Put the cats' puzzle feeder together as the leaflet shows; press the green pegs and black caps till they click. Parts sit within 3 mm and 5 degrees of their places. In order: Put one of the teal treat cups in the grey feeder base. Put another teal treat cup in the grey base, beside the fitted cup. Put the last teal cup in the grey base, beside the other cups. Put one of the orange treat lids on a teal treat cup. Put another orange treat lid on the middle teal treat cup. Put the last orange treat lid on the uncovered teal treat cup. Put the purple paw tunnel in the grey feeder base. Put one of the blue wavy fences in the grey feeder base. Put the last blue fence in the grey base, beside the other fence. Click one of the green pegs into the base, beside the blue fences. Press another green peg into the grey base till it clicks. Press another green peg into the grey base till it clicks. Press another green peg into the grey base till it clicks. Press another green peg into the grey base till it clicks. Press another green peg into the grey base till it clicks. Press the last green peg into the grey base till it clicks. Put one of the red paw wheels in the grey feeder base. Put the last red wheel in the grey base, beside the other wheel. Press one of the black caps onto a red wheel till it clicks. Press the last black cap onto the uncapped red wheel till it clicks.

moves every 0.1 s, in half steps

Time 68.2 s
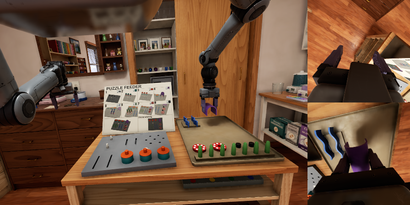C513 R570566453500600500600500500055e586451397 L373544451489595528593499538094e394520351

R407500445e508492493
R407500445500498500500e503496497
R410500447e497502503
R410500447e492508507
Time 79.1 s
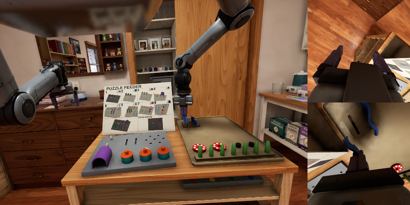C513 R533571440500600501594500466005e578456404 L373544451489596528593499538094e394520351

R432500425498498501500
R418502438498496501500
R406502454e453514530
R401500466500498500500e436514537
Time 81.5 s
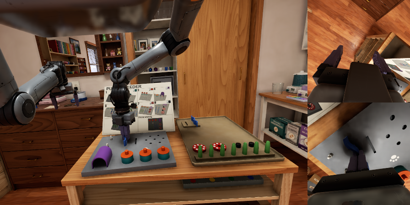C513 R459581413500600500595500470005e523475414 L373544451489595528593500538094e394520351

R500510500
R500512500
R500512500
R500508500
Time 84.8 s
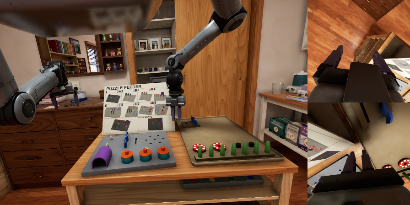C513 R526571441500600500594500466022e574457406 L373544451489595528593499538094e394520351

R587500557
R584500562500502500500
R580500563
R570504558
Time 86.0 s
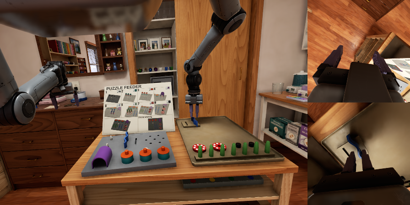C513 R553575461500600500594500466022e572458407 L373544451489595528593500538094e394520351

R501522502
R498532501
R498536501
R500530500
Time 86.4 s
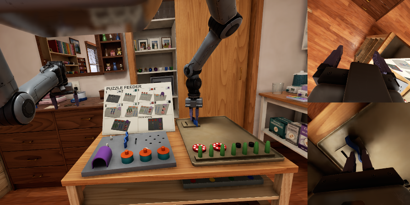C513 R553582461500600500594500465022e569463407 L373544451489595528593500538094e394520351

R500520500
R500510500
hold
R500500500
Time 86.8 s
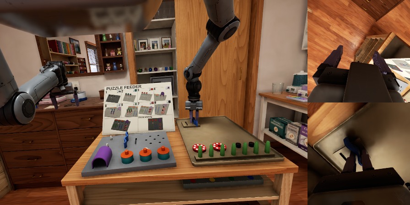C513 R553584461500600500594500466022e568465407 L373544451489595528593500538094e394520351

R500500500500502500478
hold
hold
hold
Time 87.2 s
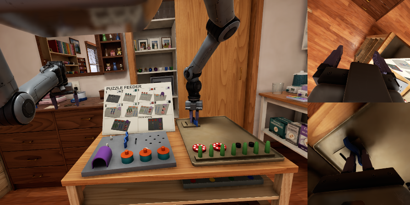C513 R553584461500600500594500465022e568465407 L373544451489595528593500538094e394520351

hold
hold
hold
hold
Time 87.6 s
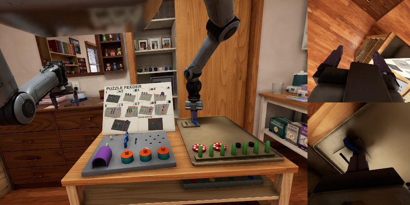C513 R553584461500600500594500465006e568465407 L373544451489595528593500538094e394520351

hold
R500500500
hold
hold
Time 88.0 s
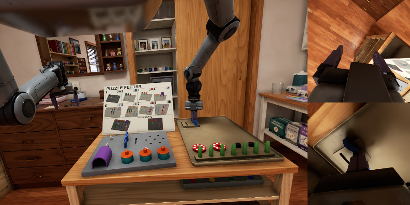C513 R553584461500600500594500465005e568465407 L373544451489595528593500538094e394520351

R500484500
R499464498
R496444493
R485436479
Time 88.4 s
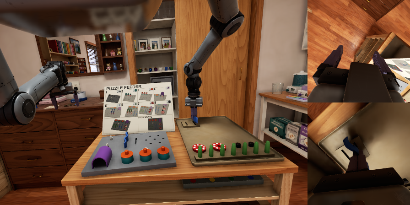C513 R552577460500600500594500465005e572460406 L373544451489595528593499538094e394520351

R467450454500498500500
R449474430
R437492419498498501500e522488485
R433498420498498501500
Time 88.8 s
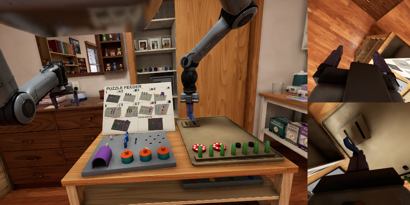C513 R542570447500600500594500466006e580454402 L373544451489596528593499538094e394520351

R428500430
R421500435500498500500
R412500446500496500500
R408500455
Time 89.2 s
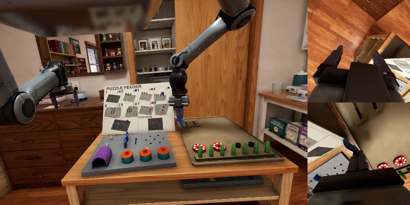C513 R525570432500600501595500468005e577457403 L373544451489596528593500538094e394520351

R405500463498498501500e444514534
R401500466498498501500
R402500468500496500500
R402500468
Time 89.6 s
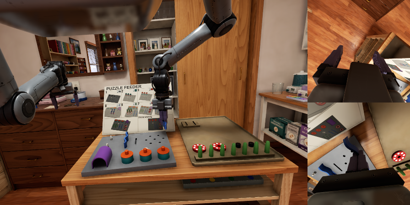C513 R503570425500600500595500470005e564461411 L373544451489595528593500538094e394520351

R402500468500498500500
R402500470
R402502470500498500500e412516521
R407508471500496500500
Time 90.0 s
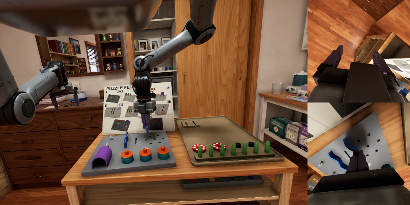C513 R481570418500600500596500471005e546465416 L373544451489595528593500538094e394520351

R428526477
R453544483
R479544492
R495532497
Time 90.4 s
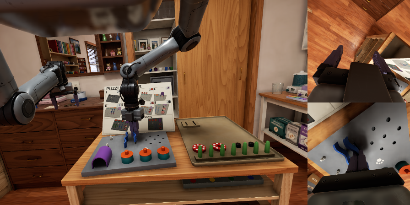C513 R470578414500600500596500472005e534472416 L373544451489595528593500538094e394520351

R500518500
hold
hold
hold
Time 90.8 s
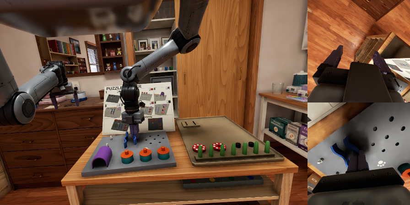C513 R470580414500600500596500472006e534473415 L373544451489595528593500538094e394520351

hold
R500502500500502500500
R500504500
R500506500
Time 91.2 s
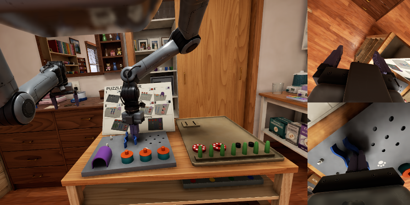C513 R470581414500600500596500471005e534473415 L373544451489595528593500538094e394520351

R500510500
R500512500
R501510502
R501508502
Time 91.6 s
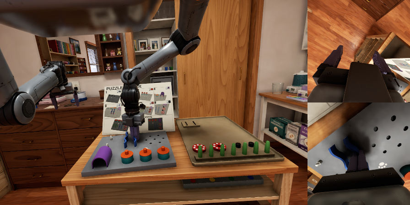C513 R470583414500600500596500471006e533474414 L373544451489595528593500538094e394520351

hold
hold
R500502500500500500510
hold
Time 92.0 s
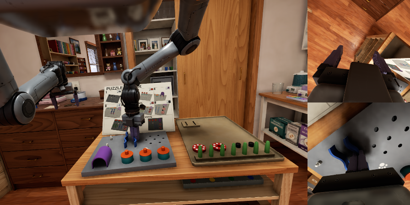C513 R470583414500600500596500471006e533475414 L373544451489595528593500538094e394520351

hold
hold
hold
hold
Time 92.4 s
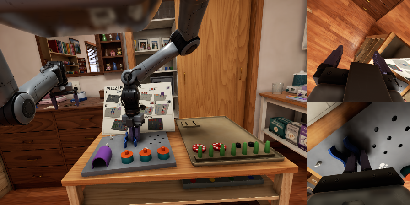C513 R470583414500600500596500471015e533475414 L373544451489595528593500538094e394520351

R500482500
R502462499
R506442498
R511430494
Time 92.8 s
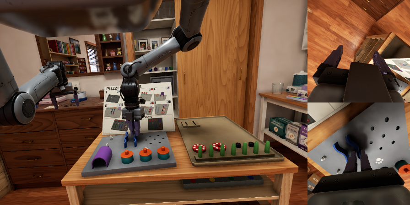C513 R471574413500600500596501471015e535471416 L373544451489595528593499538094e394520351

R527440485499508498500
R541458477499514498500e542476501
R540480475500522500500e541486498
R535494478498530501513
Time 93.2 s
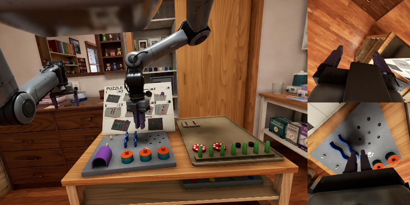C513 R479566409500600500591500459015e544466416 L373544451489595528593499538094e394520351

R541500477498534501500
R554500471500534500500
R560502464499532498500
R560502464499532498500
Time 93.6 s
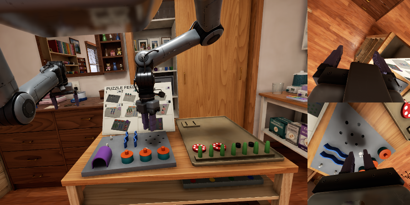C513 R490566402500600500578500437028e555467412 L373544451489595528593499538094e394520351

R559500467500534500500
R560500464500534500500
R562500464500532500500
R561500466500532500500
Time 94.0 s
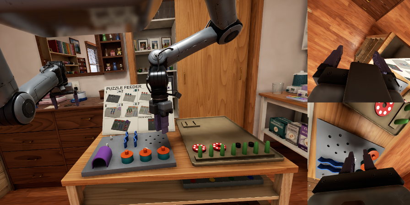C513 R504566394500600500559500419028e569467405 L373544451489595528593499538094e394520351

R559502467500532500500
R558502465500534500500
R560500464500534500500e559486454
R561500466498532501500
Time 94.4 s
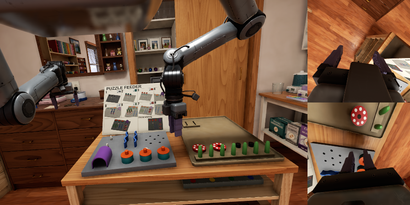C513 R517566387500600500536500407028e583466396 L373544451489595528593499538094e394520351

R559500467498532501500
R560500464500534500500
R560500464500534500500
R559502467500530500500
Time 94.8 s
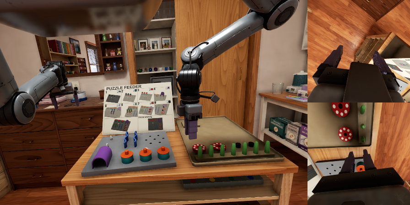C513 R530566379500600500511500401028e596462382 L373544451489595528593499538094e394520351

R547504475500524500500
R530510482500518500500
R516518491500510500500
R507524496
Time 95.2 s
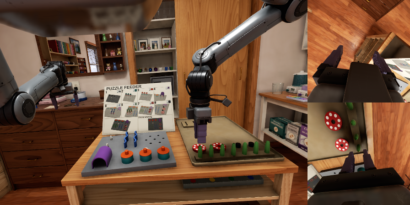C513 R536569376500600500500500400028e602459372 L373544451489595528593499538094e394520351

R502518499
R500506500500500500500
hold
hold
R501516502
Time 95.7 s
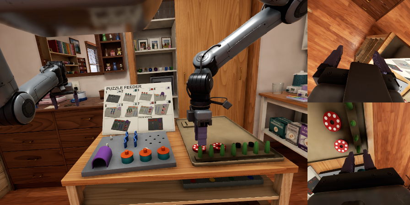C513 R536570376500600500500500400028e602460372 L373544451489595528593500538094e394520351

R499532503
R498544501
R500550500e486522515
R500544500e488518514
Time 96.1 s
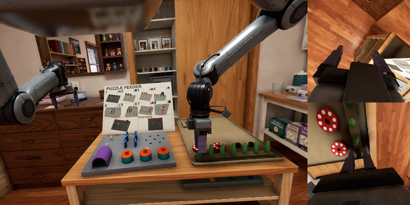C513 R536580376500600500500500400028e599465375 L373544451489595528593500538094e394520351

R500530500
R502514499
hold
hold
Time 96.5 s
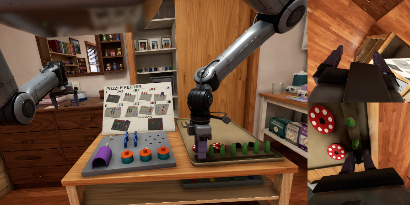C513 R537584376500600500500500400028e598466376 L373544451489595528593500538094e394520351

R500500500500500500480
hold
hold
hold
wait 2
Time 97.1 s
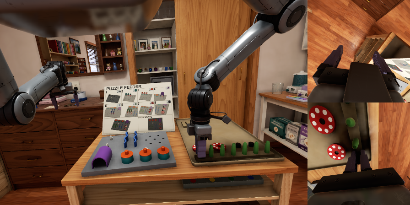C513 R537584376500600500500500400015e598466376 L373544451489595528593500538094e394520351

hold
hold
R498484501
R498464501
R499444503
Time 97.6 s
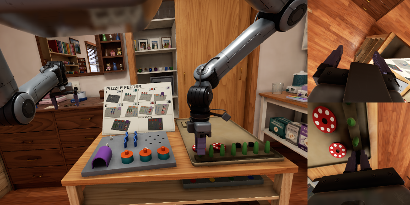C513 R536580376500600500500500400014e599465375 L373544451489595528593500538094e394520351

R494434506
R469438522
R444450541500498500500
R424474553500496500500e436516589
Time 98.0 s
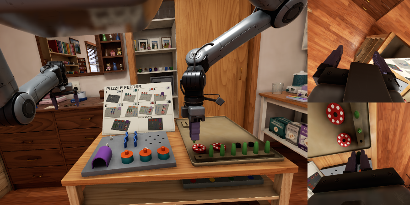C513 R530567381499600500500500400014e597462380 L373544451489595528593500538094e394520351

R419492557
R418500559499498498500
R418500559499496498500
R418500559500496500500
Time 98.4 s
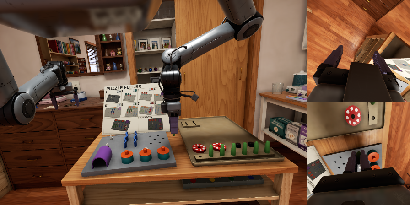C513 R512566394500600500503500400014e579467399 L373544451489595528593500538094e394520351

R417500557
R417500557500498500500
R418500559500496500500e417504543
R422510558501496502500e421502535
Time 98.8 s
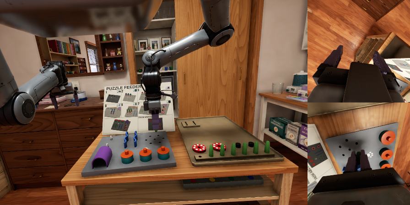C513 R494566407500600499505499400014e561469409 L373544451489595528593500538094e394520351

R430524551
R453544531502498499500
R476558516
R494550506
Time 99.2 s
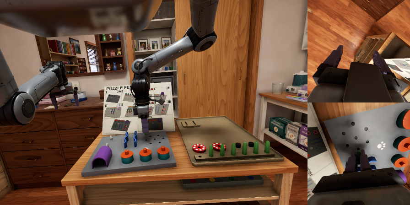C513 R482575415501600500507500400014e548473412 L373544451489595528593500538094e394520351

R501534502501500502500
R502516499
hold
R500500500
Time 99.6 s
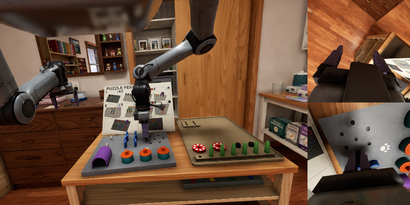C513 R483579415500600500507500400014e548476411 L373544451489595528593500538094e394520351

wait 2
R500502500
R500504500
R500508500
R500510500
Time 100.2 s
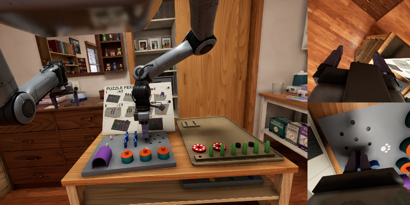C513 R483580415500600500507500400015e548476411 L373544451489595528593500538094e394520351

R500512500
R500514500
R500516500
R500516500
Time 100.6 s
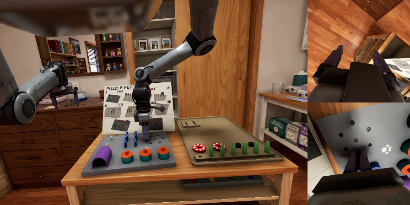C513 R483582415500600500507500400014e548477411 L373544451489595528593499538094e394520351

hold
R500502500
R500500500
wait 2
R498500501500500500510
R498500501500500500509
hold
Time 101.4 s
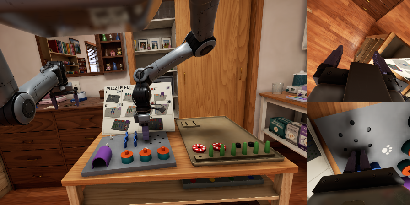C513 R483582415500600500507500400014e547477410 L373544451489595528593499538094e394520351

hold
R500500500
hold
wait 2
R500484500
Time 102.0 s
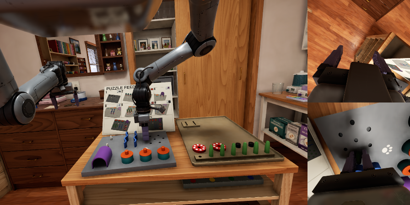C513 R482582415500600500507500400023e547477410 L373544451489595528593500538094e394520351

R502466499
R506444498
R514432491e522462510
R539442477499502498500
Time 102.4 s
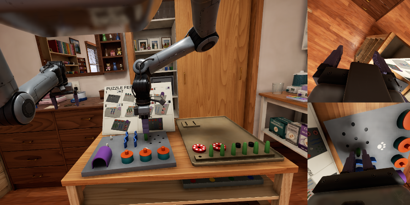C513 R484571414500600500507500400023e551472412 L373544451489595528593499538094e394520351

R565462461
R583482449500502500500
R586496448500504500505
R586500448
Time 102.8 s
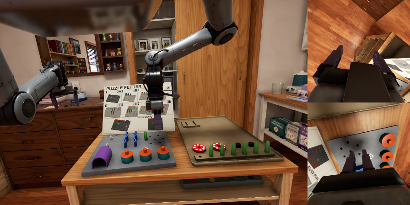C513 R500566404500600501504501400023e568468406 L373544451489596528593499538094e394520351

R586500448498502501500
R588502445498502501500e582480441
R588502445500502500500
R586500448500502500500
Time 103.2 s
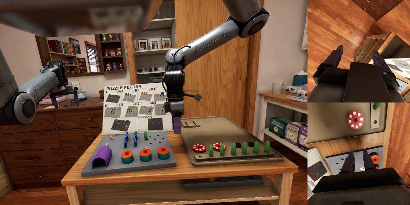C513 R520566392500600500503500400028e587464392 L373544451489595528593499538094e394520351

R586500448500504500500
R584500448
R584502448500502500500
R574506456500502500500
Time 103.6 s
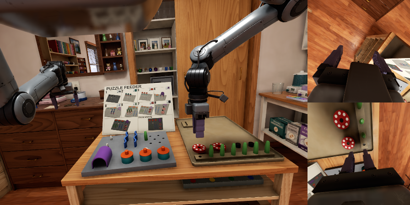C513 R539566381500600500501500400028e603457371 L373544451489595528593499538094e394520351

R558510465
R531518480
R513524494
R502516499
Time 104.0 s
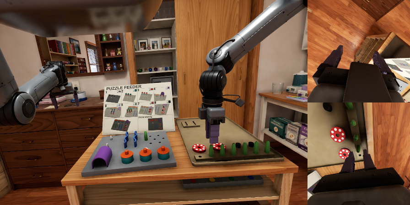C513 R547570376500600500500500400028e607454362 L373544451489595528593499538094e394520351

hold
R500500500
hold
R498504501
